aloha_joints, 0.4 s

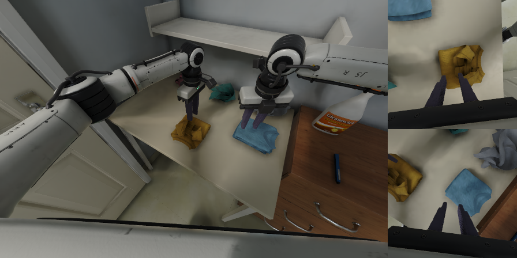R joints 98 41 -96 106 -92 88 -116, 472 -188 937, 12 -7 -99, 2 -100 7, 32. L joints 81 4 -79 54 77 -93 -71, 570 33 880, -1 0 -100, -87 49 0, 35. Torso joints 346. Base. Head 3 52. Camera 145 4 1309, 62 3 -78, 5 -100 0
[1.417, 0.074, -1.376, 0.941, 1.344, -1.629, -1.232, 0.28, 1.718, 0.724, -1.682, 1.857, -1.610, 1.540, -2.033, 0.25, 0.346, 0.000, 0.000, 0.000, 0.053, 0.899]

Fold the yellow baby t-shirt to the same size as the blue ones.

[1.398, 0.103, -1.377, 1.022, 1.338, -1.631, -1.175, 0.31, 1.718, 0.724, -1.682, 1.856, -1.610, 1.540, -2.033, 0.25, 0.346, 0.000, 0.000, 0.000, 0.054, 0.898]
